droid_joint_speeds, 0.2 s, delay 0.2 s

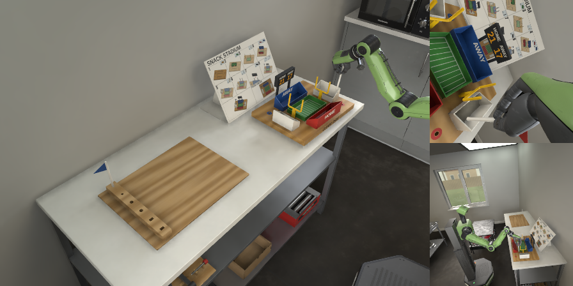R joints 54 24 87 -102 -25, 631 -408 1061, -5 -49 -87, 100 0 -6, 0, tips 15 40 124, 21 51 124, 3 53 126, -12 52 121. Torso joints 658. Base. Camera 317 1151 1917, 41 -64 -65, -85 -53 0

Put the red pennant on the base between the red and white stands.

[-0.26, 0.03, 0.12, 0.00, 0.22, 1.00, 0.000, 0.000, 0.000, 0.000, 0.000, 0.000, 0.000, 0.000, 0.000, 0.000, 0.000, 0.000, 0.000, 0.000, 0.000, 0.00]
